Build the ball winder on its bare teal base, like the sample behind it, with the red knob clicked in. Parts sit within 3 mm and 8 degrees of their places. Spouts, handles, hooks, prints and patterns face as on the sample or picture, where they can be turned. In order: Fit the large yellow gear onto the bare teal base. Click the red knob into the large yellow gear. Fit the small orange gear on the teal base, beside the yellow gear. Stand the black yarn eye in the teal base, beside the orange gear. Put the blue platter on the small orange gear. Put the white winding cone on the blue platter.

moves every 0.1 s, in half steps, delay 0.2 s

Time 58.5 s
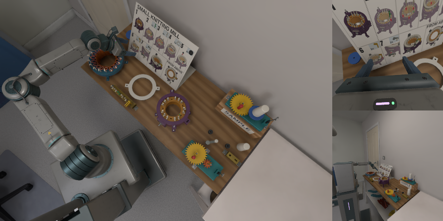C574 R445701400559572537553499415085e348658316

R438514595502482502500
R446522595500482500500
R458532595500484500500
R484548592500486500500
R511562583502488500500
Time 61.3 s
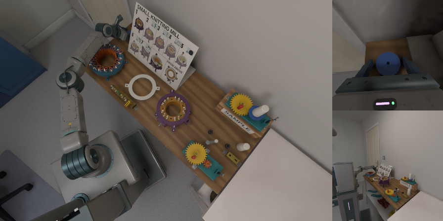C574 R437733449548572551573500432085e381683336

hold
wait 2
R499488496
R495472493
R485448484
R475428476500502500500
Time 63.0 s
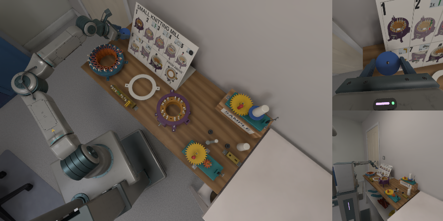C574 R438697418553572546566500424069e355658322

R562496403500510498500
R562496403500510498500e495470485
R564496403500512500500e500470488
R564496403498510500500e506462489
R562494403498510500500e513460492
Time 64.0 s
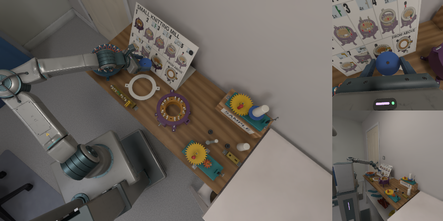C574 R469695369559572536552500415069e355638313

R564494403500510500500e540468509
R562496403498510500500e543472511
R562496403498510500500e549476513
R562496403500510500500e554478517
R562494403500510500500e560480518
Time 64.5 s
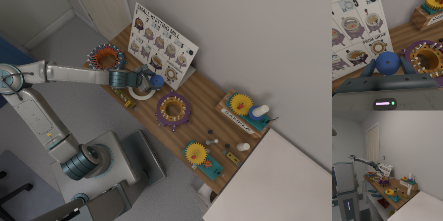C574 R487694341563572530544500410069e364628314

R560494404500510500500e566482519
R561496402500510500500e573484519
R562496403500510500500e580484518
R562496403500510500500e586484513
R562494403500510500500e591484510
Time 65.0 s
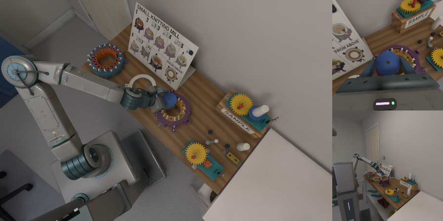C574 R503693315565572525536500407069e381623319

R561494402500510500500e596486505
R562494403500510500500e599486498
R562496403500510500500e602486492
R562496403500510498500e603488485
R562494403500510498500e604490479
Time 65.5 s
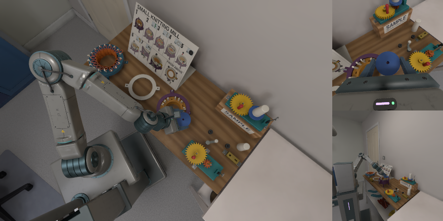C574 R519691290567572519527500404069e406619320

R560494404500510500500e603494473
R560496404500510500500e602496467
R562500403500508500500e601500463
R560508406500508500500e604508459
R559520408500506500500e604518459
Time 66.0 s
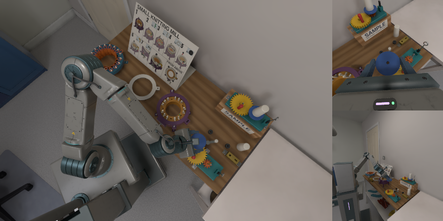C574 R535690264568572513519500402069e433617314

R553538419500506498500e600532460
R544554431e590540468
R530554454e569538477
R518542474e545530488
R506526491
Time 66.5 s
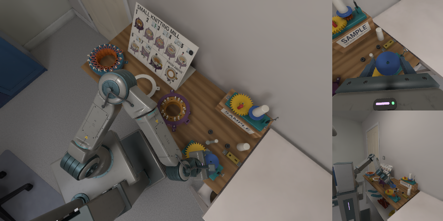C574 R549700243569572510515500401069e459622304

R502512498
hold
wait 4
R498502500
R498504500
R498508500
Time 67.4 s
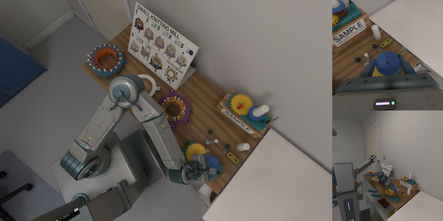C574 R551704241569571510515500401069e466627302

R500510500
R500512500
R500512500
R498508500
hold
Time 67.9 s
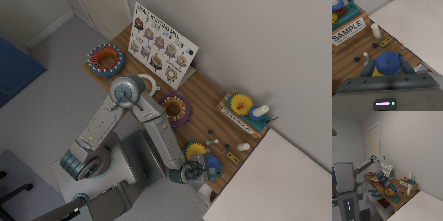C574 R550707241569571510515500401069e466628303

R500500500
R500500500500500502500
hold
hold
hold
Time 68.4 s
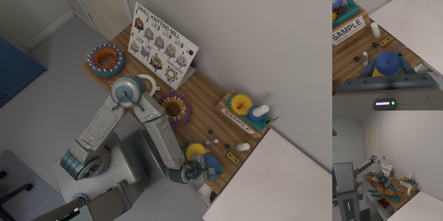C574 R550708241569572510515500401069e467629303

R500508500
R500520500
R500534500
R500544500
R500548500
R500544498
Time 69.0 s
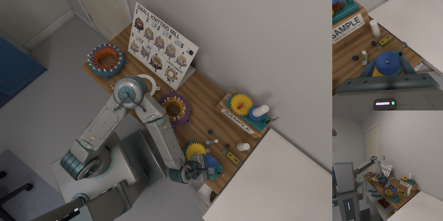C574 R550710241569572510515500401069e469631303

R500530498
R498518500500500500516
R500508500
hold
R500500500
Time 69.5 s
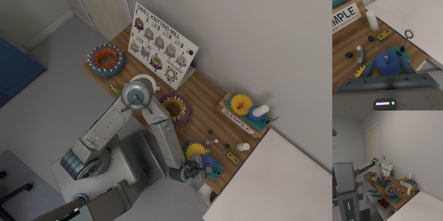C574 R550721241569572510515500401075e473637303

hold
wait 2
R500488500
R498472498e488486502
R497446496500500498500
R498424498500502498500
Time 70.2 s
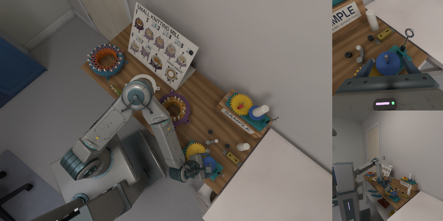C574 R550721241569572510515500401085e473637303

R507406503500502498500
R520404509500502498500
R547428522501502496500e478474500
R573460536501502496465e501506506
R591496544500502498500e520530509
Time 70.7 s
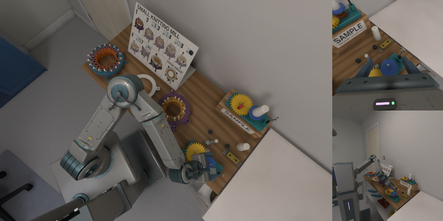C574 R552701241570571509513499401085e464625302

R596520548499504496500e532546508
R594534550e538556507
R594540550501502496500e541560503
R594542546501502496500
R586542539501504496500
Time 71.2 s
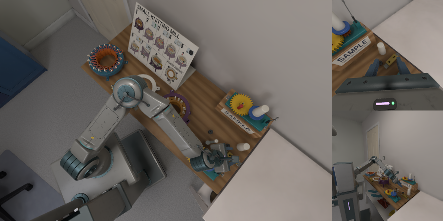C574 R574700252572569507511499401050e469632304

R568538530
R549532522
R526520510
R511512504
hold
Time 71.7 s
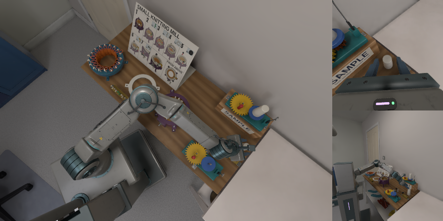C574 R594709262574567506509500400050e478645301

hold
hold
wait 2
R504508499
R508518501
R512532500
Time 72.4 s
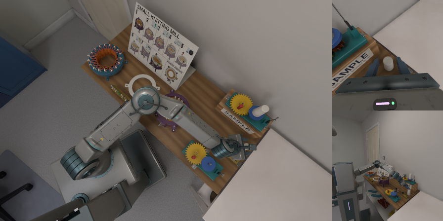C574 R595711262574567507509500400050e479646301

R513538502
R511538502
R508534501
R506526501
R502518500
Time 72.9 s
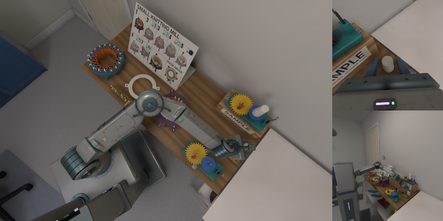C574 R598718262574567507509500400050e482652300

R500510500
R500502500
hold
R500498500500500500468
hold
